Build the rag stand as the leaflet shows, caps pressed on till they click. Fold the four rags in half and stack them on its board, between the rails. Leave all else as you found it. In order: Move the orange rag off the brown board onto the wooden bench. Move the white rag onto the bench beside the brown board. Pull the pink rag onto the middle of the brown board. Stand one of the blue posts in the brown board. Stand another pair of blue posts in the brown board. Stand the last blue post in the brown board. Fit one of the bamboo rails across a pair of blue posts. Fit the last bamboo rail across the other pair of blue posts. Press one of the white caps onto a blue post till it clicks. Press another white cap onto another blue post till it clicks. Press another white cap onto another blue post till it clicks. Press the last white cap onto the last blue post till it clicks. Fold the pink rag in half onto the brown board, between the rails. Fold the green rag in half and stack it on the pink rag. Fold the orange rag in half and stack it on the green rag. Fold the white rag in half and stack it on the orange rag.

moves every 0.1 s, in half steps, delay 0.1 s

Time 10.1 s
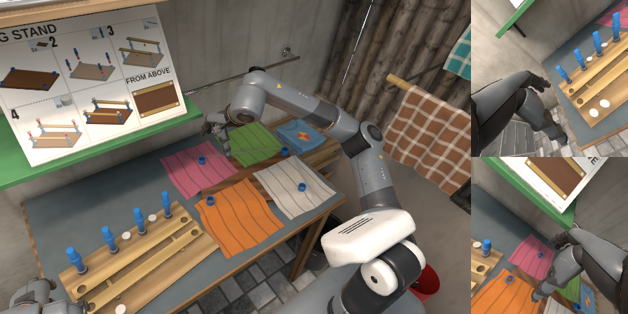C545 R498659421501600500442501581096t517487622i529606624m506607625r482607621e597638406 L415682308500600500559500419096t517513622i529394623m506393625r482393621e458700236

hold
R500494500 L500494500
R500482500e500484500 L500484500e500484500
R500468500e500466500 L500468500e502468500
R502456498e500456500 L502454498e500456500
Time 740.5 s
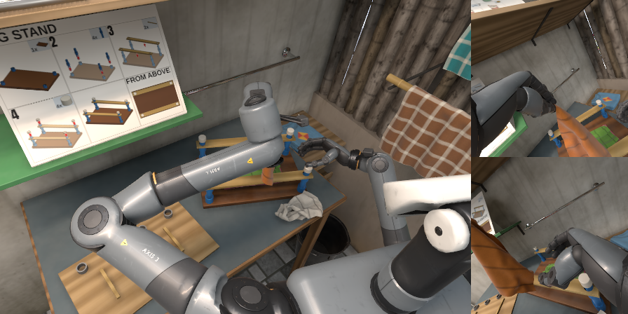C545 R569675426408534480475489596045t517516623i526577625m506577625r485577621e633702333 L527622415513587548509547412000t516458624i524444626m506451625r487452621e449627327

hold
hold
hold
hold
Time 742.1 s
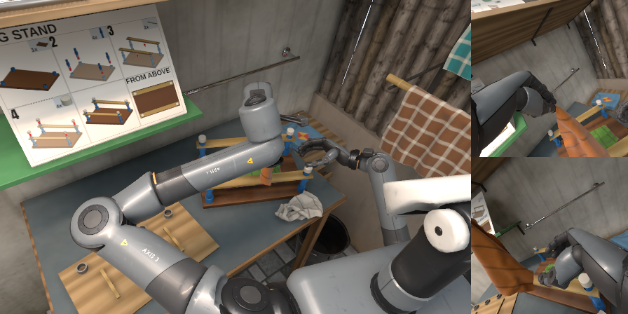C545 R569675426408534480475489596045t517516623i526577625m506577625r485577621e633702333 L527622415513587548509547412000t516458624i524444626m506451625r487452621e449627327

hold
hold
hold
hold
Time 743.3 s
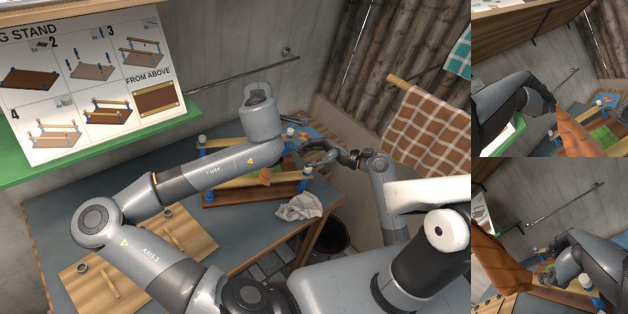C545 R569675426408534480475489596045t517516623i526577625m506577625r485577621e633702333 L527622415513587548509547412000t516458624i524444626m506451625r487452621e449627327

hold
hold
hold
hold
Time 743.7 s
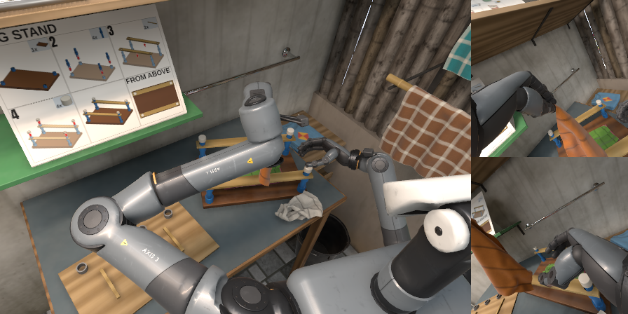C545 R569675426408534480475489596045t517516623i526577625m506577625r485577621e633702333 L527622415513587548509547412000t516458624i524444626m506451625r487452621e449627327

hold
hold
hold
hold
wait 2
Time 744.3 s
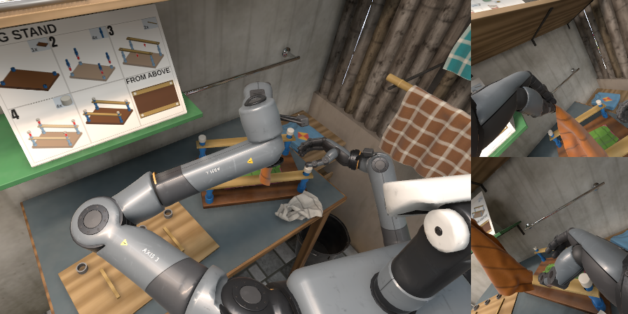C545 R569675426408534480475489596045t517516623i526577625m506577625r485577621e633702333 L527622415513587548509547412000t516458624i524444626m506451625r487452621e449627327

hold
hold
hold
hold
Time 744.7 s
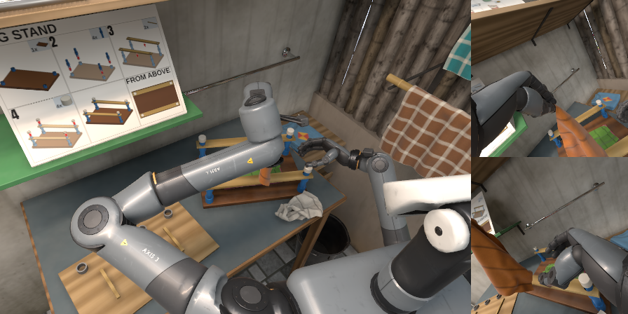C545 R569675426408534480475489596045t517516623i526577625m506577625r485577621e633702333 L527622415513587548509547412000t516458624i524444626m506451625r487452621e449627327

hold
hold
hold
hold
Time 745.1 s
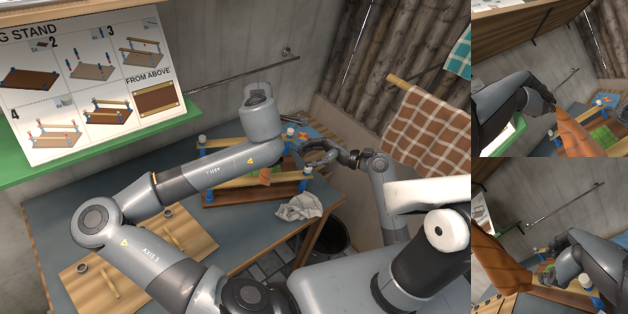C545 R569675426408534480475489596045t517516623i526577625m506577625r485577621e633702333 L527622415513587548509547412000t516458624i524444626m506451625r487452621e449627327

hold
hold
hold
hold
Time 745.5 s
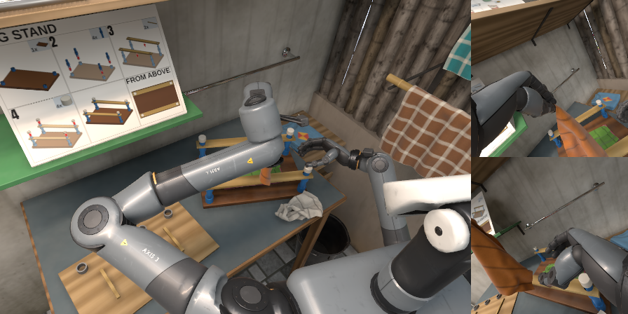C545 R569675426408534480475489596045t517516623i526577625m506577625r485577621e633702333 L527622415513587548509547412000t516458624i524444626m506451625r487452621e449627327

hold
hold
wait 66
R496500500498500500500 L500500498500506500500
R494498500498498502500 L500500498500514500500
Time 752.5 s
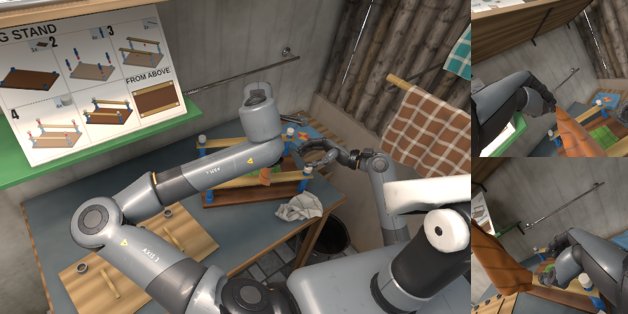C545 R569675426408534480475489596045t517516623i526577625m506577625r485577621e633702333 L527622415513587548509547412000t516458624i524444626m506451625r487452621e449627327

R490496499498496502500 L498500498500520500500
R488494499498496502500 L496500498500524500500
R488494499498494502500 L496498498500526500500
R488494499498494502500 L498500498500528500500
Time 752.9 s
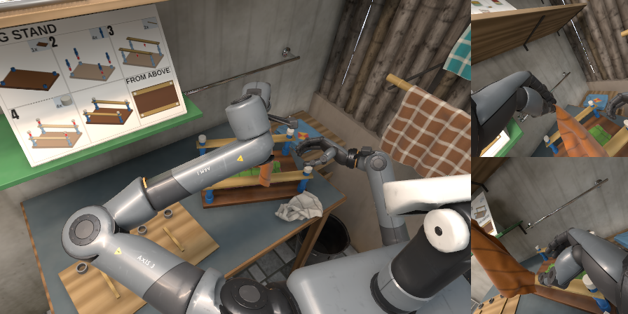C545 R567674426408532477472490596045t517516623i526577625m506577625r485577621e632702334 L526622414520587545494547412000t516458624i524444626m506451625r487452621e447628323

R488494499498496502500 L500500498500528500500
R488494499498496504500 L500500498500528498500e489498477
R488494501498494504500 L498500496500528498500
R488494501498494502500 L496500498500526500500
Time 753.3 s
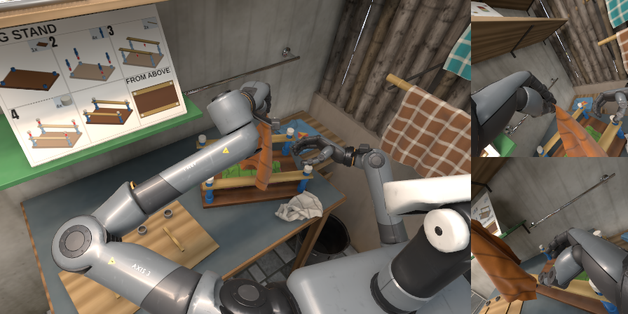C545 R564673426409530473469491595045t517516623i526577625m506577625r485577621e632701336 L527622413529587540476547415000t516458624i524445626m506451625r487452621e444628318

R488494499498496502500 L498500498500526500500
R490496499498496502500 L498498498500528500500
R488494499498496502500 L498498498500528500500
R488494499498494502500 L500500498500526500500
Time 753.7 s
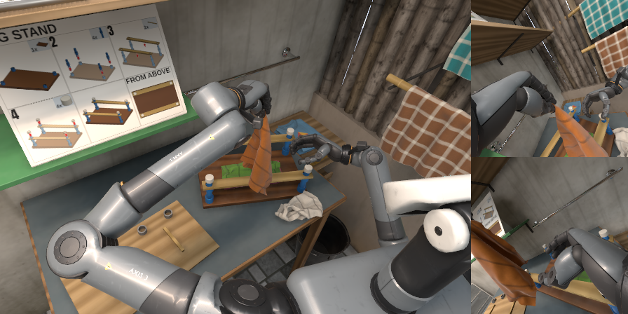C545 R562671426409528469465493594045t517516623i526577625m506577625r485577621e631701338 L526622413536587533459547422000t515458624i524445626m506450625r487452621e443628316

R488494499498494502500 L500500498500526500500
R488494501498496502500 L498500500500528500500
R488494501498496504500 L498500500500528500500
R488494499498494504500 L500498498500528500500
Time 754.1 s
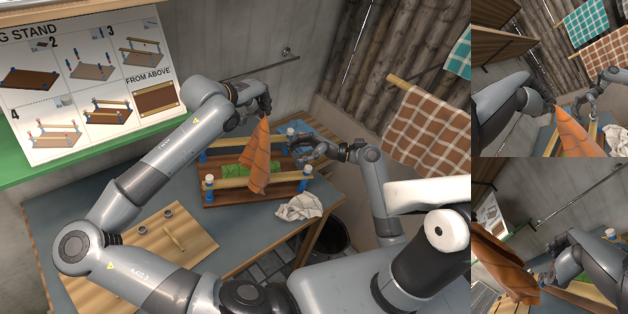C545 R559670426410526465462494592045t517516623i526577625m506577625r485577621e630700341 L526622412543587525444547432000t515458624i524445626m506450626r487452621e444630318

R488494499498494502500 L500500498500528500500
R488494499498496502500 L500500498500526500500
R488496499498496502500 L500500498500526500500
R488494499498496502500 L500498498500528500500
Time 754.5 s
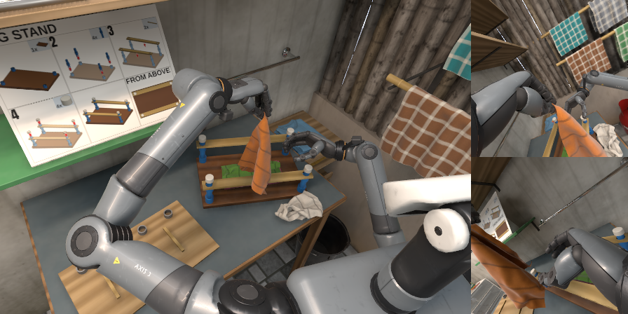C545 R556669425411524460458494591045t517516623i526577625m506577625r485577621e628699343 L527622411547587515430547447000t515457624i524445626m506450626r487452621e448635325

R488494499498494502500 L500498498498528500500e516504527
R488494499498494504500 L500500498498526500500
R490496499 L500500500500524500500
R492496500498498502500 L500500500500522500500
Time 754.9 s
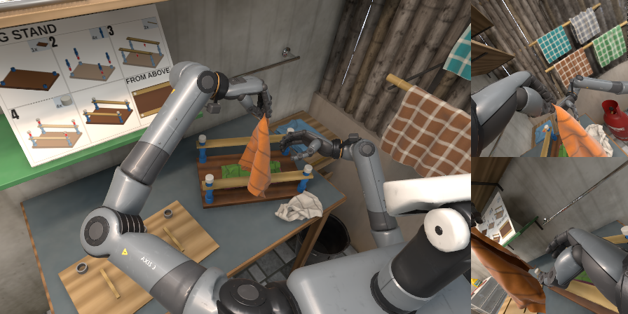C545 R554668425412521457455495589045t517516623i526577625m506577625r485577621e627699345 L527622411549587506422547460000t514457624i524446625m506450626r487452621e450635329

R492496500 L500498498500516500500
R494498500500498500500e490502505 L500500498500510502500
R498498500500498500500
L500498500500502500500t507469485
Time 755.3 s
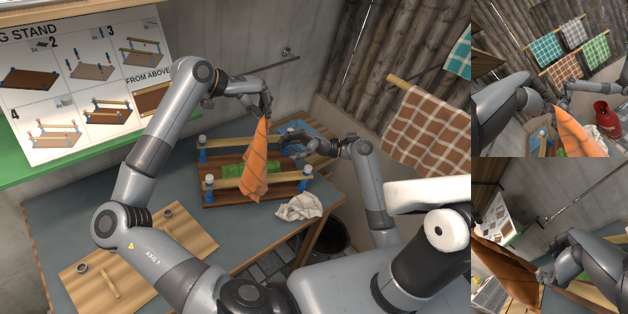C545 R552667425413521455454495589045t517516623i526577625m506577625r485577621e625699346 L527622410549587500417547469000t514457624i524447625m506448626r487452621e454636334

L500498500
hold
Lm500514493
hold
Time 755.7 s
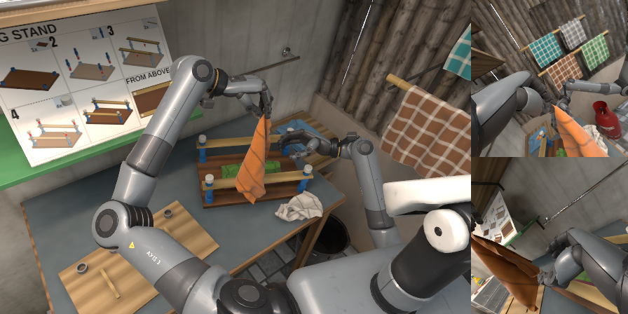C545 R552667425413520455454495589045t517516623i526577625m506577625r485577621e625699346 L527622410549587500417547469000t513456624i524448625m506448627r487452621e454636334

Li499517492
hold
hold
hold
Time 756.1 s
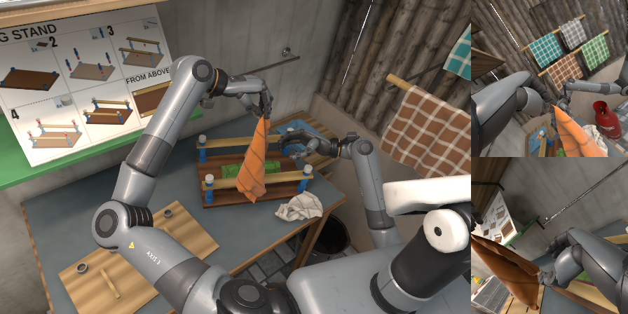C545 R552667425413521455454495589045t517516623i526577625m506577625r485577621e625699346 L527622410549587500417547469000t512456623i524449624m506447627r487452621e454636334

hold
hold
hold
hold
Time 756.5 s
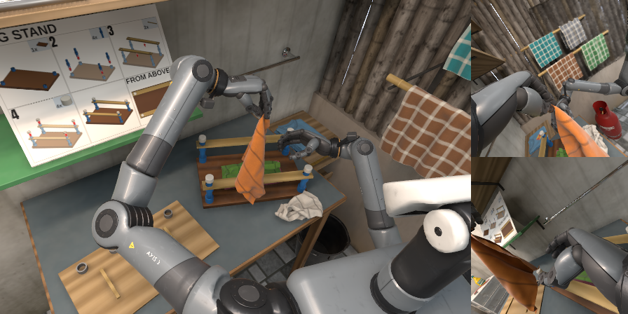C545 R552667425413521455454495589045t517516623i526577625m506577625r485577621e625699346 L527622410549587500417547469000t512455623i524449624m506447628r487452621e454636334

hold
hold
hold
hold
